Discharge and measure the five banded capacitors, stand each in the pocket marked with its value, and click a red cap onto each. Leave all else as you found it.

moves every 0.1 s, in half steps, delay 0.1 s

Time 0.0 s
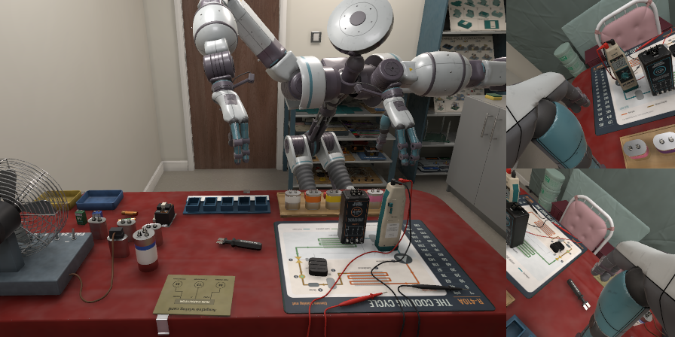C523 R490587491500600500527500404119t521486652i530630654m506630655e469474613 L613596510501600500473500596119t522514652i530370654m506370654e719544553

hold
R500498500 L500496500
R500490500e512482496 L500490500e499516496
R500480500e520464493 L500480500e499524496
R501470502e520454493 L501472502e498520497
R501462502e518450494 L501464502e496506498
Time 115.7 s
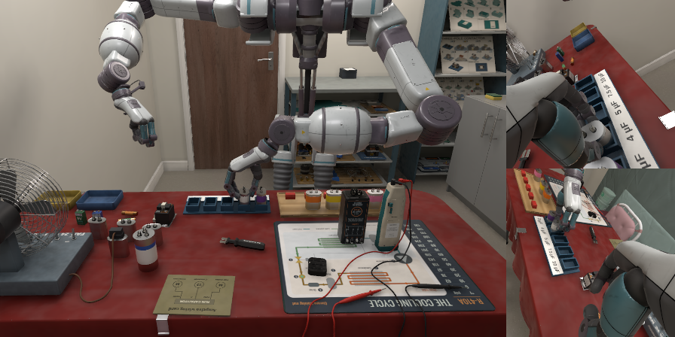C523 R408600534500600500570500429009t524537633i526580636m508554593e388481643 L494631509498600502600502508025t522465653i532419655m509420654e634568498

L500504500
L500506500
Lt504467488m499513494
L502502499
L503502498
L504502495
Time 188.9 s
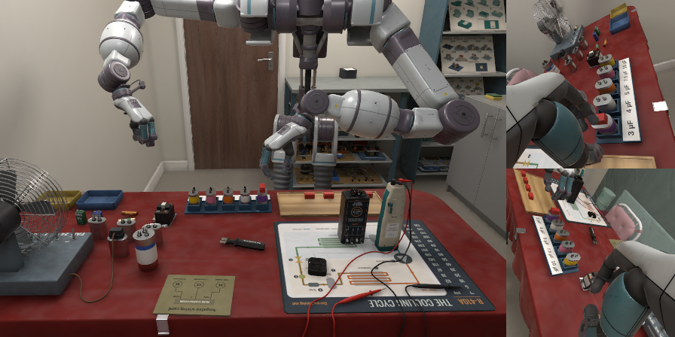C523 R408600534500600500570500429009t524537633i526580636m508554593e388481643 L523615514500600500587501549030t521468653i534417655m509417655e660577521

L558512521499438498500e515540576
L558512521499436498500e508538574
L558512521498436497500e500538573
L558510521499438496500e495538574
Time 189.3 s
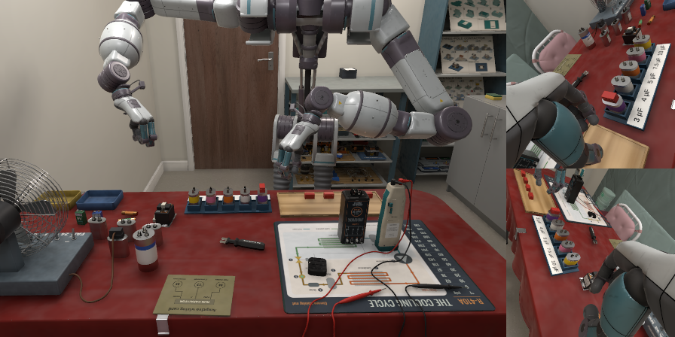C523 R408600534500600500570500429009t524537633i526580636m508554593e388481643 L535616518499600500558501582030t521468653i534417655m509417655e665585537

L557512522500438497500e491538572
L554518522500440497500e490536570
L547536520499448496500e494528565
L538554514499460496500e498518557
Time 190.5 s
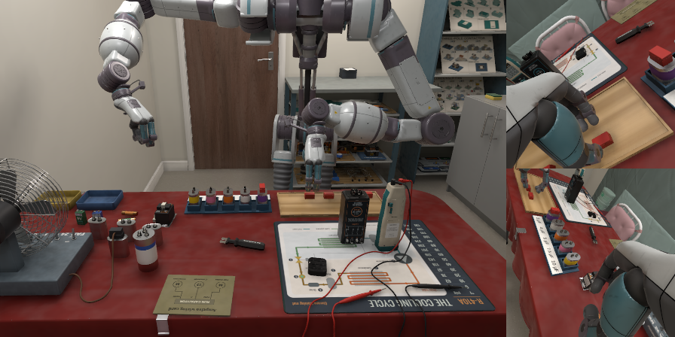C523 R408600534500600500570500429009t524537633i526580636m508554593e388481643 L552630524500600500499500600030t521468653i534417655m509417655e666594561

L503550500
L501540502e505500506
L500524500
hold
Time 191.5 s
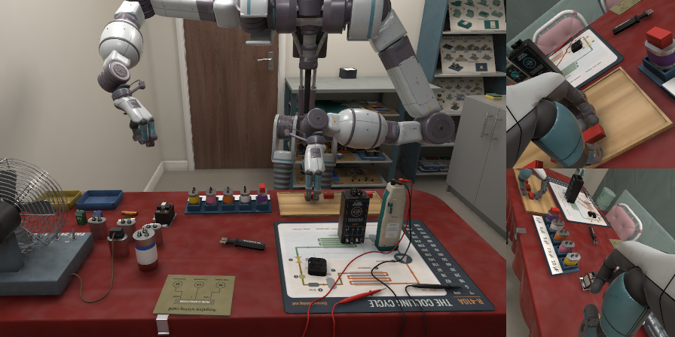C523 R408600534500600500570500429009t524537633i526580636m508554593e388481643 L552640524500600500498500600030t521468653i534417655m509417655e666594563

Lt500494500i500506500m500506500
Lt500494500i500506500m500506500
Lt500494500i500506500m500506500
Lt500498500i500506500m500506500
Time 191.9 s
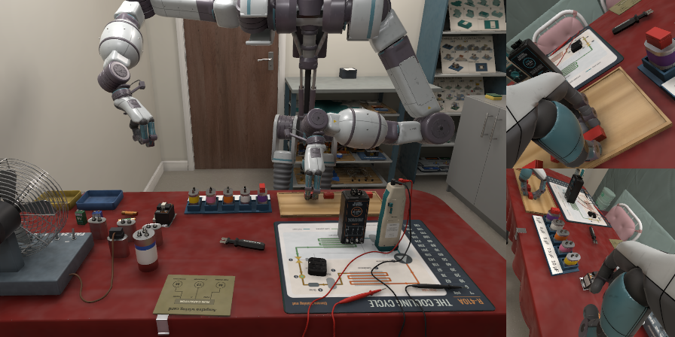C523 R408600534500600500570500429009t524537633i526580636m508554593e388481643 L552639524500600500498500600017t521463654i534425655m509426655e666594563

Lt501491497i499504498m499503498
Lt502477492i498508496m499508495
Lt504464486i497513494m498513492
L500490500t504464485i497516493m499515492
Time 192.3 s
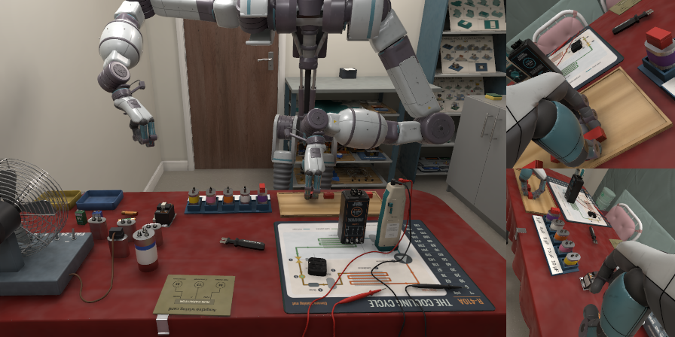C523 R408600534500600500570500429009t524537633i526580636m508554593e388481643 L552640524500600500498500600013t521461653i534428654m509428654e666594563

L499470498t504465486m499516492
L489444496500508500500
L474424492500522500500e485496456
L455418486500536500500i497516494e478492434
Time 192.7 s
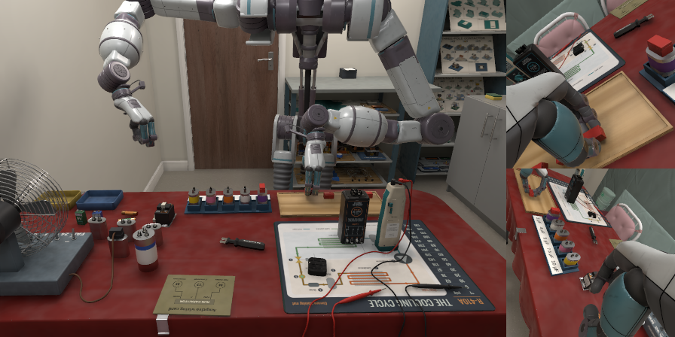C523 R408600534500600500570500429009t524537633i526580636m508554593e388481643 L552634524500600500500500600011t521460653i534428654m510428654e666594562

L436426481500548500500e473486420
L426444478500558500500e472482416
L424464479500560500500e475478416
L426484481503560500500e478476421
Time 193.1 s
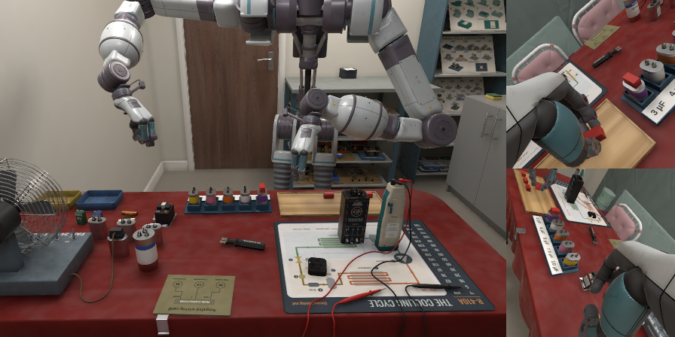C523 R408599534500600500570500429009t524537633i526580636m508554593e388481643 L540619521501600499530501595011t521460653i533428654m510428654e661592547

L424492479502560503500e480472423
L424498479502562503500e478468424
L424500479502560503500e474468425
L425498476502560503500e468462421
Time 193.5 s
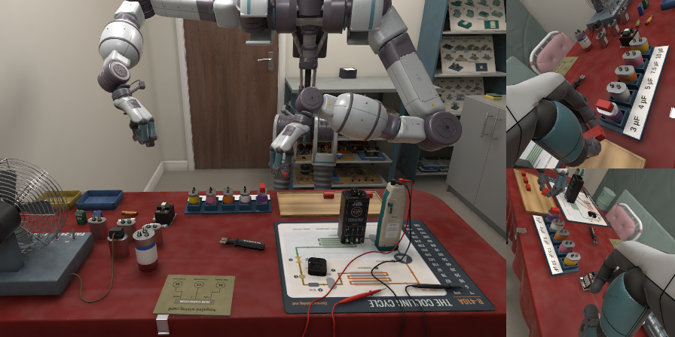C523 R408600535500600500570500429009t524537633i526580636m508554593e388481643 L525617517501600499567500574011t521460653i533428654m510428654e655587531

L424502479502560503500
L424502479502560503500
L426500478502560503500
L430500477502556503500
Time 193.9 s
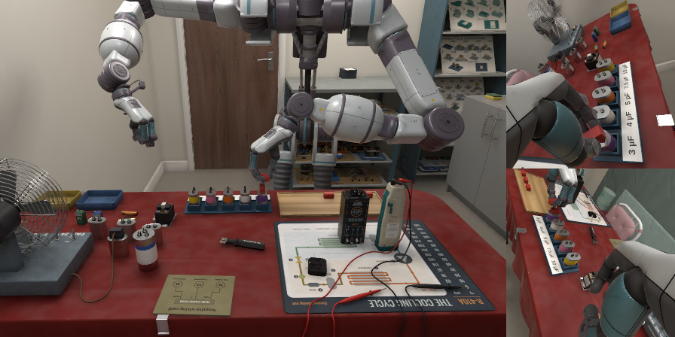C523 R408600534500600500570500429009t524537633i526580636m508554593e388481643 L510617513501600499591499541011t521460653i533428654m510428654e647580515

L438502481501548502500
L453510488501536502500
L468520491501524502500
L484522495503514500500
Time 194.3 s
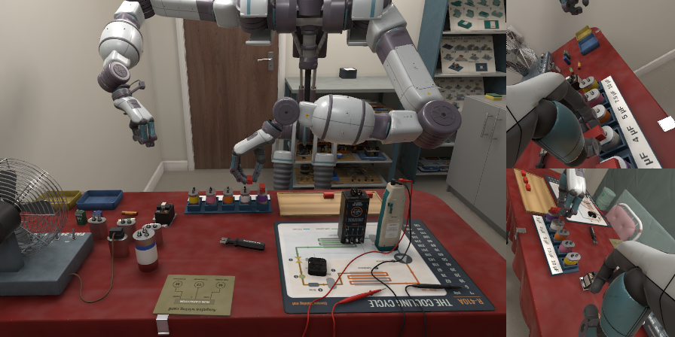C523 R408600534500600500570500429009t524537633i526580636m508554593e388481643 L497618509501600498600500508011t521460653i533428654m510428654e636573503

hold
L499504498501502502500
hold
hold
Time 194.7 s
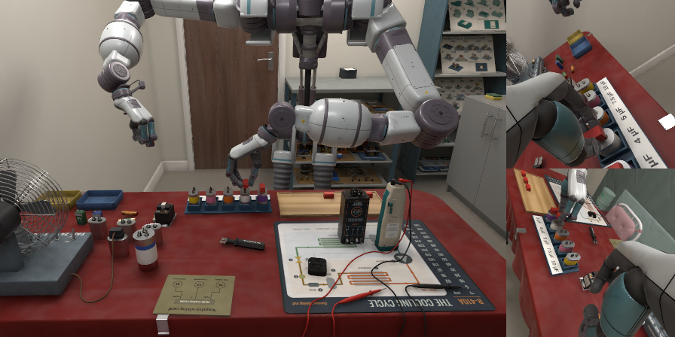C523 R408600534500600500570500429009t524537633i526580636m508554593e388481643 L495621509500600499600500501011t521460653i533428654m510428654e634572501

L501502502498498501500
L500506503
L500512503500498503500
L498516501
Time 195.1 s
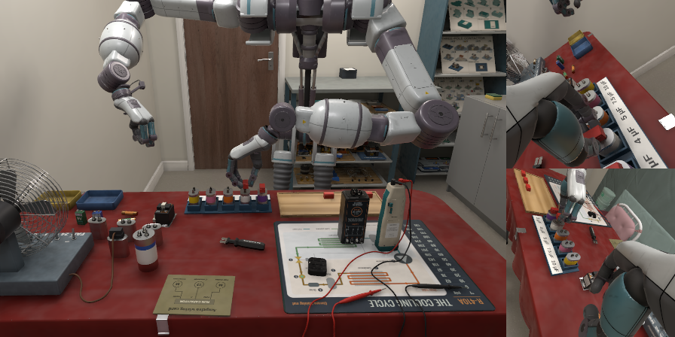C523 R408600534500600500570500429009t524537633i526580636m508554593e388481643 L495621509500600499600500502011t521460653i533428654m510428654e635573502

L501518502
L500516500
L502518499
L500518500
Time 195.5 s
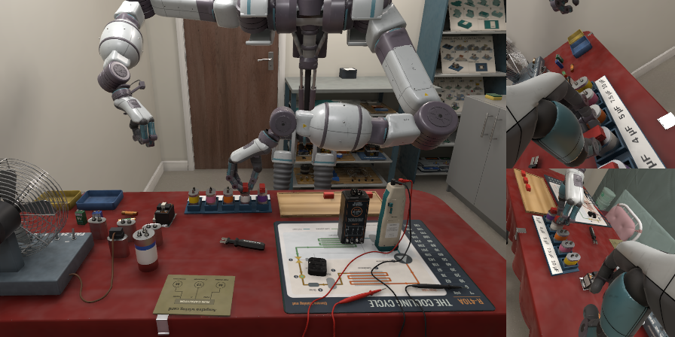C523 R408600534500600500570500429009t524537633i526580636m508554593e388481643 L495624509499600499600501502011t521460653i533428654m510428654e635574504

L502520499t505466487
L502526499
L503528500500500497500
L503528500
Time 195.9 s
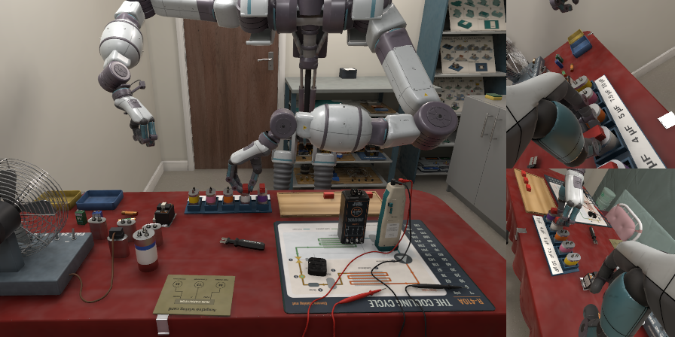C523 R408600535500600500570500429009t524537633i526580636m508554593e388481643 L495625509498600499600502502011t521460653i533428654m510428654e635574504

hold
hold
hold
L503514498t503473491i498512496m498512495
L503504498t501491498i499504499m499504499e501494494
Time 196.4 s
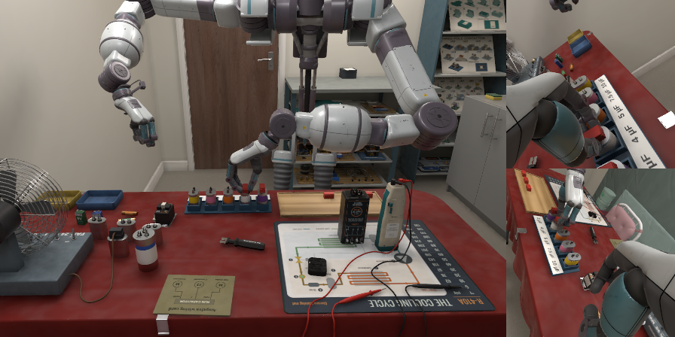C523 R408600535500600500570500429009t524537633i526580636m508554593e388481642 L495625509498600499600502502011t521460653i533428654m510428654e635574504

L502502499t500501500i500500499m500501500
L502502499i500499500m500500499
Lt500500499m500499500
L502498499t500500499i500499500m500499500
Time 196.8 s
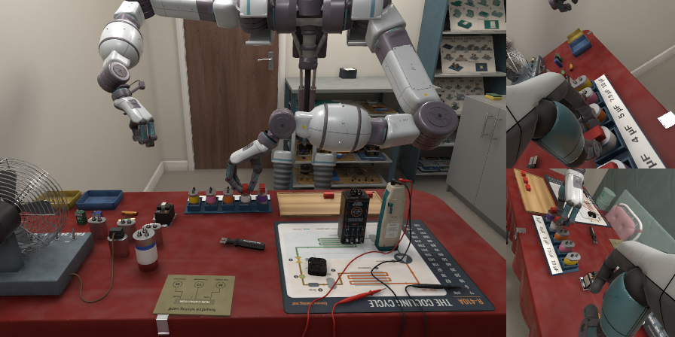C523 R408600534500600500570500429009t524537633i526580636m508554593e388481643 L495625509499600499600501502015t521462653i533426654m510427654e635574503

L502478499t500502500i500498500m500498500
L504456499500498500500t500506500i500493499m500492499
L521442504500486500500t501507500i500492500m500490500
L546446511502472499500t501503500m499493500
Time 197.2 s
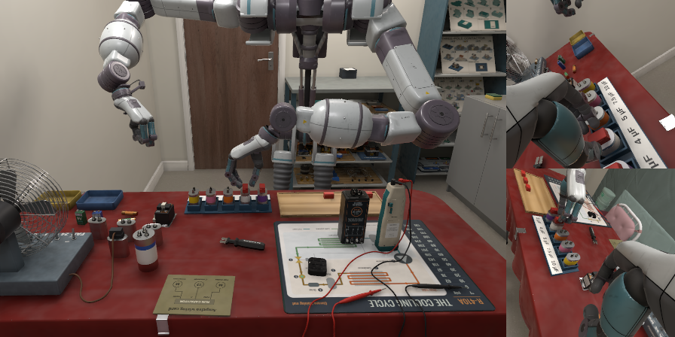C523 R408600534500600500570500429009t524537633i526580636m508554593e388481643 L496619509499600499600501504024t521466653i533421654m510421653e635572502

L576468518502456499500m499498501
L594492522500444500500
L604510525500438500500
L602510523499438498500e582530589
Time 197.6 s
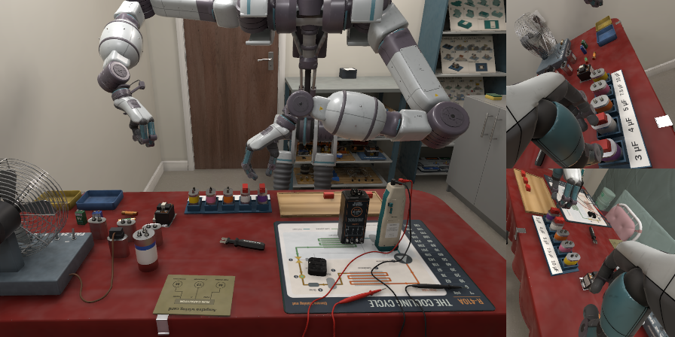C523 R408600534500600500570500429009t524537633i526580636m508554593e388481643 L511614512499600500593501535030t521468653i533417654m509417654e647576511

L604510522500438497500e575522586
L604510522500438497500e569520588
L604514525500436497500e563520590
L603510521498436497500
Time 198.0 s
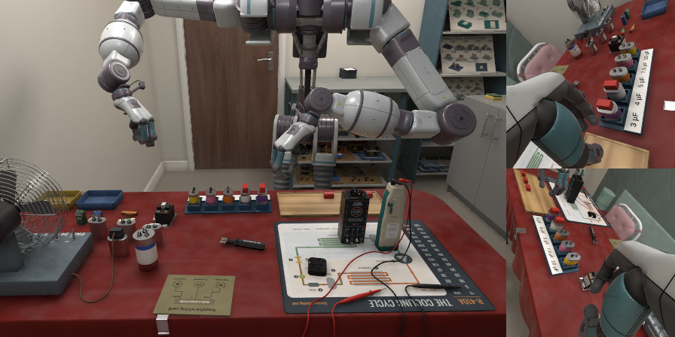C523 R408600534500600500570500429009t524537633i526580636m508554593e388481643 L532616517499600500570500572030t521468653i533417654m509417655e664581529

L604510509498438497500
L605512497499438496500e550498570
L604514479500438497500e546490555
L600518473500438497500e542488549
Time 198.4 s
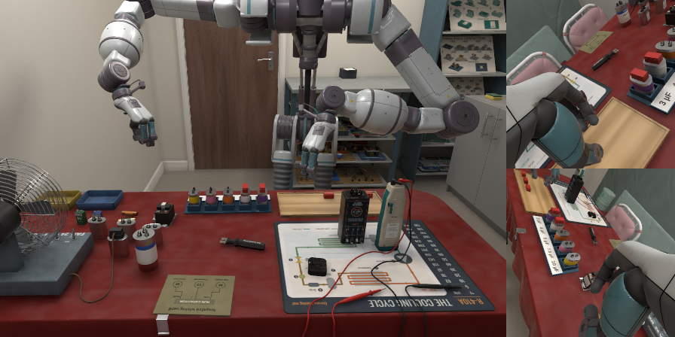C523 R408599535500600500570500429009t524537633i526580636m508554593e388481643 L553617518499600500533500594030t521468653i533417654m509417655e676581545

L586538511499448496500e534498562
L562554556499462496500e524506575
L534560565499480496500e512512563
L513548538e504510535
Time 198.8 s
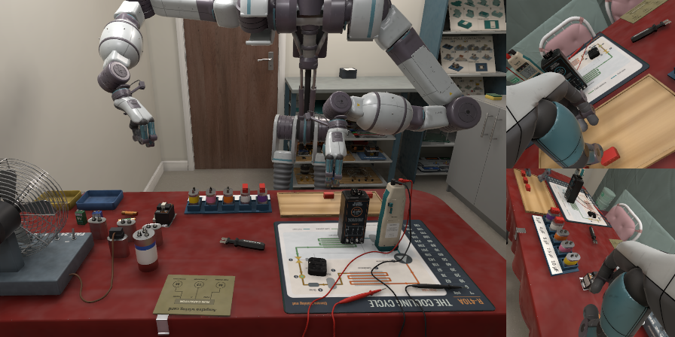C523 R408600534500600500570500429009t524537633i526580636m508554593e388481643 L569625522500600501501499600030t521468653i533417654m509417655e684580558

L501530512499498498500e498506511
L500514503
L499502498
hold
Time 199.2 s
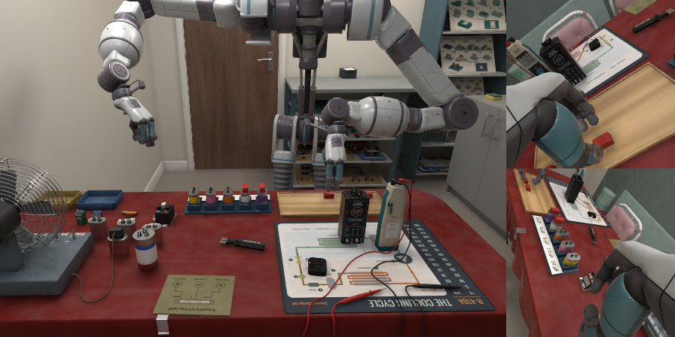C523 R408600534500600500570500429009t524537633i526580636m508554593e388481643 L569630524500600499499501600030t521468653i533417654m509417655e684581562

hold
hold
L500522500500498500500
L500542500
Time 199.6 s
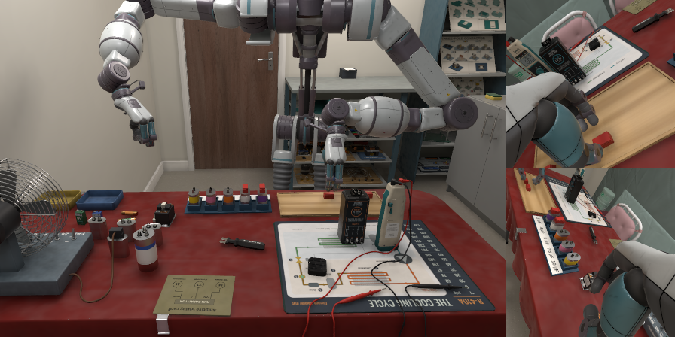C523 R408600535500600500570500429009t524537633i526580636m508554593e388481643 L569630524500600499499501600030t521468653i533417654m509417655e684581562

L500550500
L500540500
L501524502
L501510502
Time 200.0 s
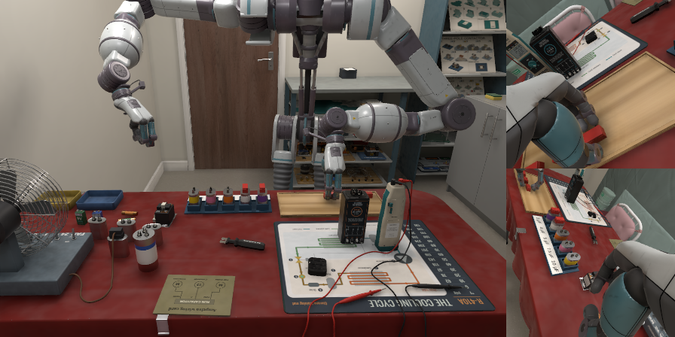C523 R408600534500600500570500429009t524537633i526580636m508554593e388481643 L569639524500600500498500600030t521468653i533417654m509417655e684582565

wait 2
Lt500497500i500502500m500504500
Lt500496500i500504500m500505500
Lm500505500
Lt500496500i500504500m500505500
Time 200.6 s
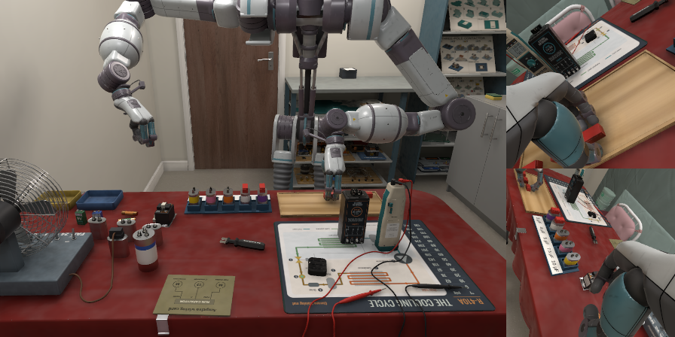C523 R408600534500600500570500429009t524537633i526580636m508554593e388481643 L569640524500600500498500600026t522466653i533419654m509420655e684582565

Lt500496500i500504500m500505500
Lt500496500i500504500m500505500
Lt500495500i500504500m500505500
Lt500495500i500504500m500505500
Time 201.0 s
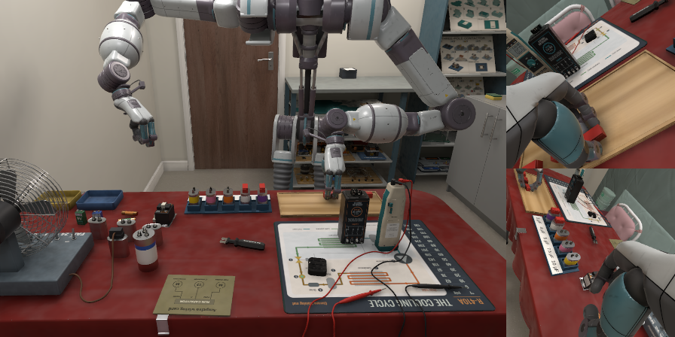C523 R408600534500600500570500429009t524537633i526580636m508554593e388481643 L569639525500600500498500600018t522463653i533424654m509426655e684582565

Lt500499500i500505500m500501500
Lt501487496i499505498m499506497
Lt502474491i498510496m499511494
Lt504463486i497514494m499516492
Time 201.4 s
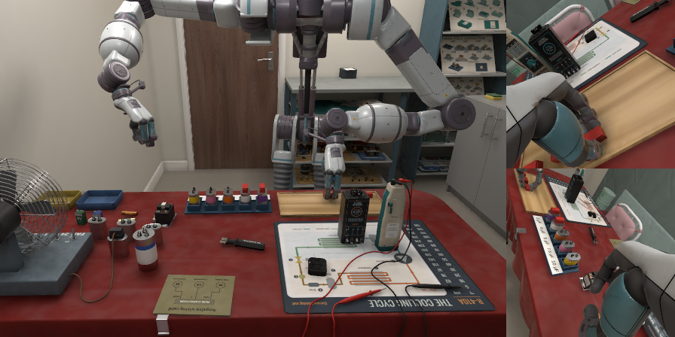C523 R408600534500600500570500429009t524537633i526580636m508554593e388481643 L569639524500600500498500600015t522463654i534427655m509428655e684582565

L499490498t504466486i498515494m499516492
L499468498t504466487i498516494m498517492e499498488
L484446495500508500500e491500474
L458432491500520500500m498517491e477506460
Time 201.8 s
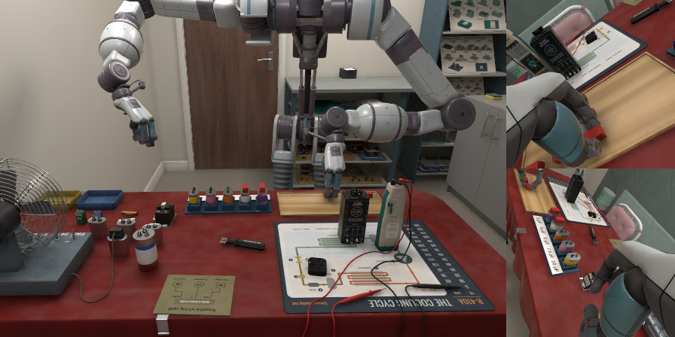C523 R408600534500600500570500429009t524537633i526580636m508554593e388481643 L569637524500600500498500600011t522460653i534427654m510429655e684582564

L429428486500534500500e460514443
L406430481502548499500e445518426
L392442479502556499500e434518415
L383458477501560502500e430512410
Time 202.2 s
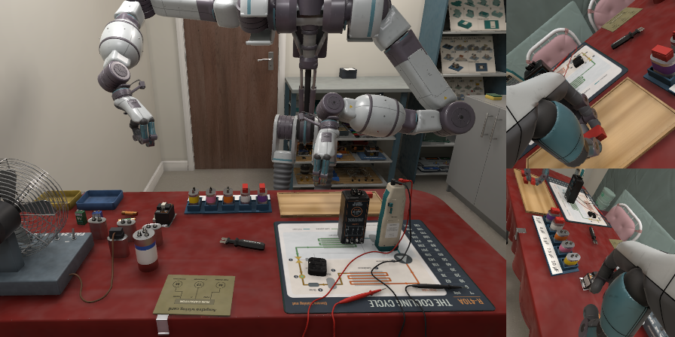C523 R408600535500600500570500429009t524537633i526580636m508554593e388481643 L557623522501600499520500598011t522460653i534427654m510429655e677584554

L382476479501560502500e430506410
L382486479501562502500e428498411
L382494479501562502500e428492411
L382500479502560503500e427486412
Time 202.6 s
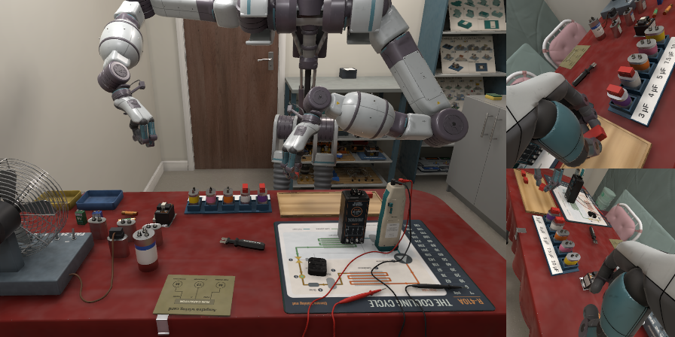C523 R408600534500600500570500429009t524537633i526580636m508554593e388481643 L536617518502600499553500585011t522460653i534427654m511429655e661586535

L380500477502560503500e424480412
L382500476502560503500e420474413
L382500476502562503500e414468415
L383502477502560503500e410464417
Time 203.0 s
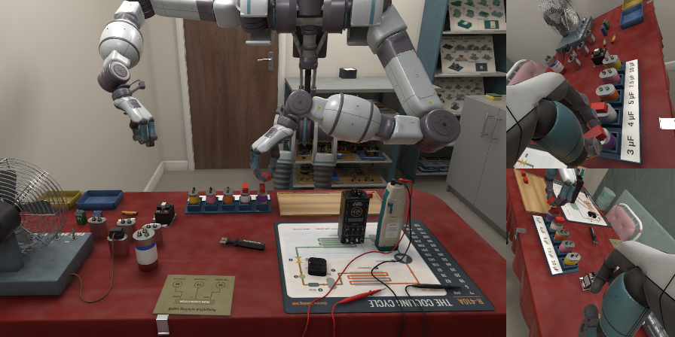C523 R408600534500600500570500429009t524537633i526580636m508554593e388481643 L512617514502600499584499555011t522460653i534427654m511429655e644582517

L389498478501556504500
L404500482502550503500
L426508485502538503500
L453520490502524503500
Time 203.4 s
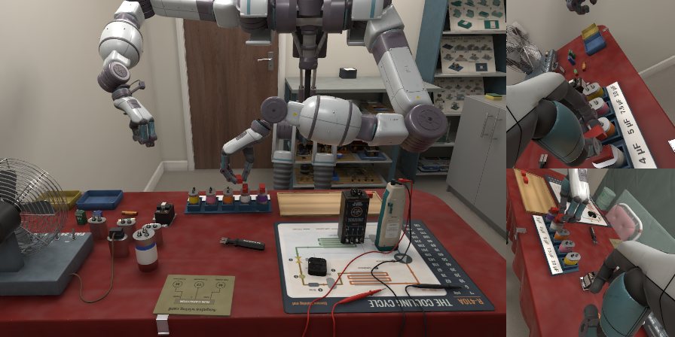C523 R408600534500600500570500429009t524537633i526580636m508554593e388481643 L488617510501600499599499513011t522460653i534427654m511429655e626575502

L476524495502512503500
hold
hold
hold
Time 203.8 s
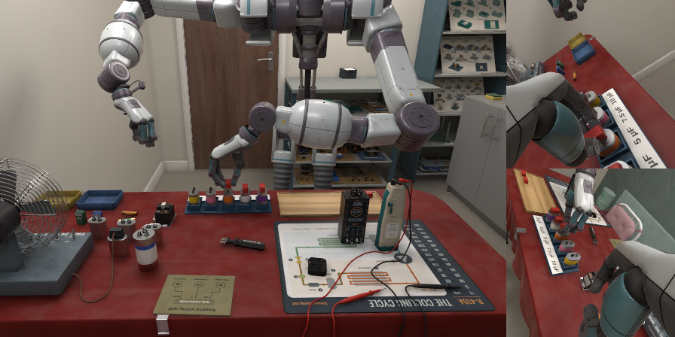C523 R408600534500600500570500429009t524537633i526580636m508554593e388481643 L481620509500600500600500501011t522460653i534427654m511429655e620573499

hold
L500504500498504504500
L503506500495506506500
L503510500495506506500
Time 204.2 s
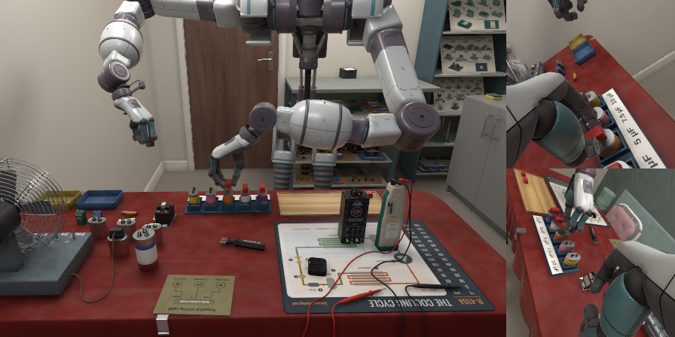C523 R408600534500600500570500429009t524537633i526580636m508554593e388481643 L481621509499600499600501500011t522460653i534427654m511429655e620574500

L502514499498502504500
L500516500
L500518500
L500524500
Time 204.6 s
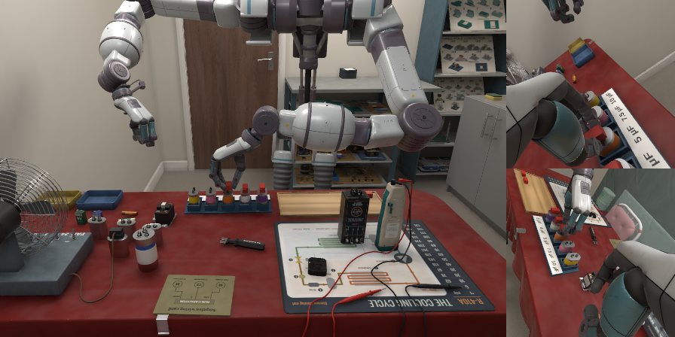C523 R408600534500600500570500429009t524537633i526580636m508554593e388481643 L481622508495600497600504498011t522460653i534428654m511429654e622574501

L500530500t505465486
L500536500t504465486m497516493
L502540499
L502540499
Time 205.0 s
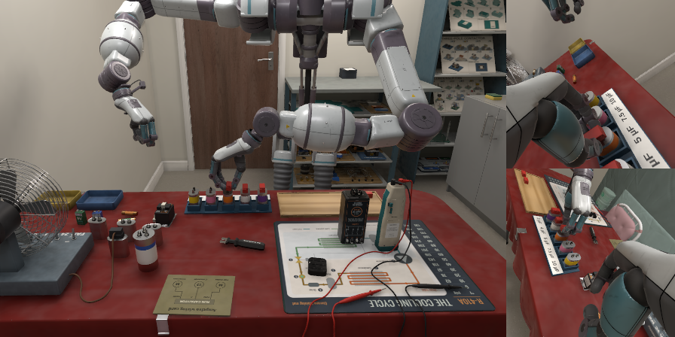C523 R408600535500600500570500429009t524537633i526580636m508554593e388481643 L481623508495600497600505498011t522461653i534429654m510430653e622575501

L502540499
hold
hold
hold
L503536498
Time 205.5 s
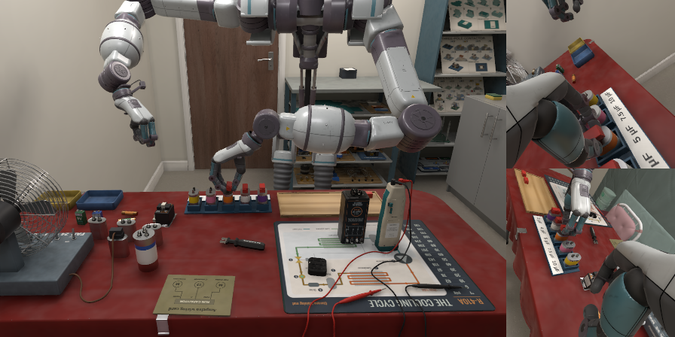C523 R408600535500600500570500429009t524537633i526580636m508554593e388481642 L481624509494600497600506498011t522462653i533429653m508431653e623575502

L503538498
L504540499
L504536499
hold
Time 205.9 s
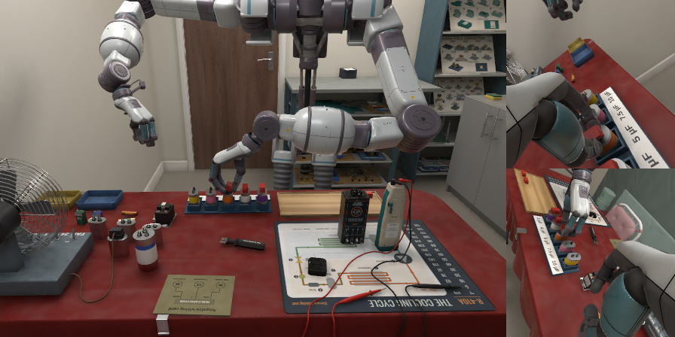C523 R408600535500600500570500429009t524537633i526580636m508554593e388481643 L480626509494600498600506498011t522462653i533429653m508430654e623576502

hold
hold
L504524499
L504512499
L503504498
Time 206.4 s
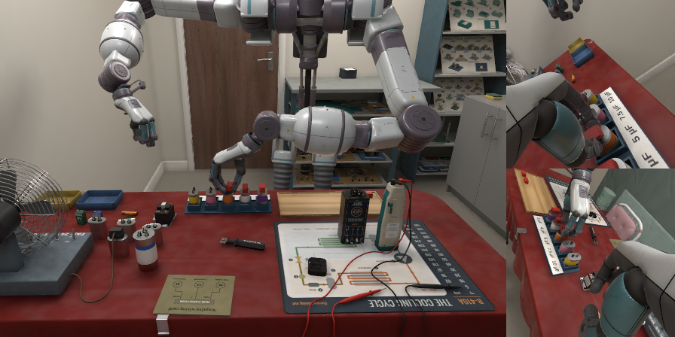C523 R408600535500600500570500429009t524537633i526580636m508554593e388481642 L481626509494600498600506498011t522461653i533429653m508430654e623576502

L502494499
L500488500t500476490i497514495
L499490498m500503499
L497494500
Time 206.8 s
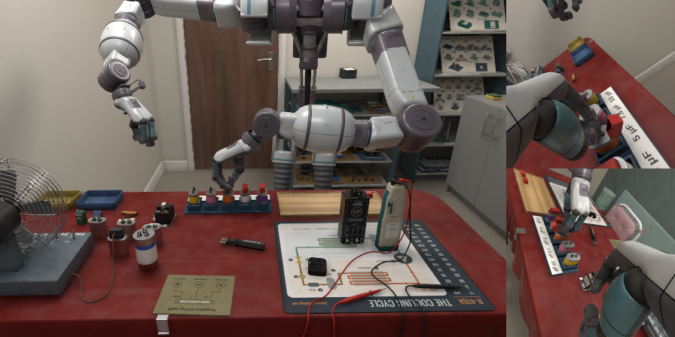C523 R408599534500600500570500429009t524537633i526580636m508554593e388481643 L481624508496600497600504498000t524442648i533433653m507444647e623576502

L498500501t501486494i498513495m500502500
Lt501485493m500503499
Lt498511506i501500501m501491507
Lt498509505i500503501m501491506
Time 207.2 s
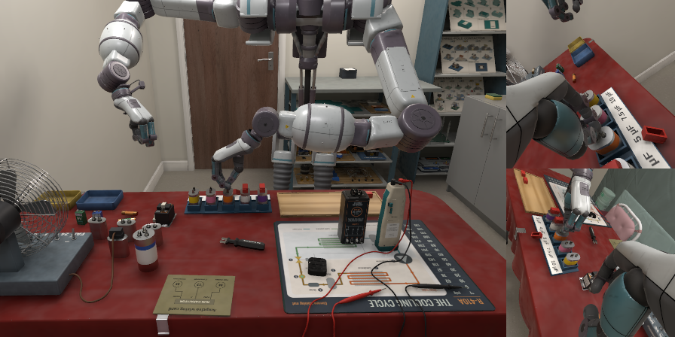C523 R408600534500600500570500429009t524537633i526580636m508554593e388481643 L481623508496600497600504498000t524441648i534431654m508444648e622575501

Lt497507504i500504500
Lt498502501i498506498m501497502
R500500500 L500494500t499489496i497510496m500503499
L500474500t498494498i498507497m500502500
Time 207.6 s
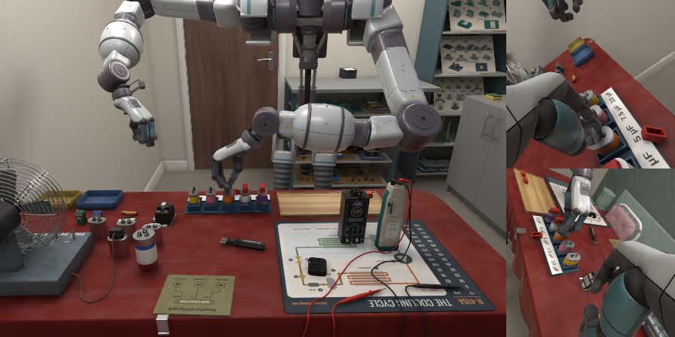C523 R408600534500600500570500429009t524537633i526580636m508554593e388481643 L481623508496600497600504498000t524444651i534431655m508441652e622575501

L498462507504504495500t498496498m500499500
L496470525514510485500t499495498i499508497m500499500
L494488545524518475500t499494497i498508497m500500499
L492508556530522467500t499493497m500501500
